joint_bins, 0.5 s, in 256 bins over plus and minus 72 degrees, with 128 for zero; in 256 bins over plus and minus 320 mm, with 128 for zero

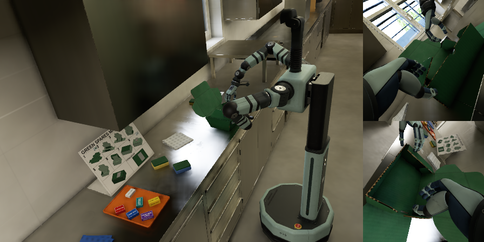R joints 116 26 52 99 24 -14 -80, 511 -40 1018, 1 -3 -100, 35 94 -3, 28, tips 13 19 104, 18 60 106, 3 59 106, -11 60 102. L joints 99 57 16 138 -61 33 -124, 426 155 987, 51 -27 -82, -73 38 -57, 53, tips 12 -7 105, 17 -72 105, 3 -72 105, -10 -73 102. Torso joints 810. Base. Camera -450 1673 1975, 57 -66 -48, -80 -59 -14

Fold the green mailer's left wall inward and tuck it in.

125 123 120 102 118 91 94 88 128 128 128 128 128 128 128 128 128 128 128 128 128 128 128 128 128 128 128 160 128 128 128 128 128 128 128 128 128 128 128 128 128 128 128 128
